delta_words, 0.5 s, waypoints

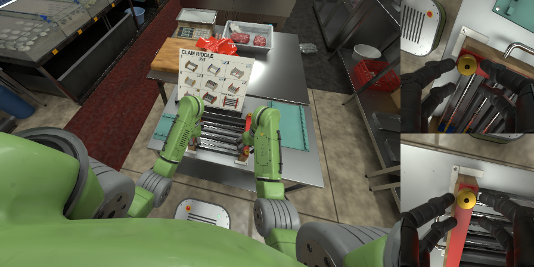R 230 670 301, 0 100 -1, -100 0 2, 31, tips 18 -23 147, 18 23 147, -18 22 146, -18 -22 147. L -32 669 353, 0 100 0, -16 0 99, 30, tips 19 23 147, 18 -23 147, -18 -23 147, -18 23 147. Base. Head 13 60. Camera 792, 0 87 50, 100 0 0

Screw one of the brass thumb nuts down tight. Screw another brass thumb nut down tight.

R left 17 near 11 ccw 65 close 1t500500501i500500499m500500500r500499500 L left 13 away 14 ccw 64 open 1t500501500i500500500m500500500r500499499 B500500500 E499499
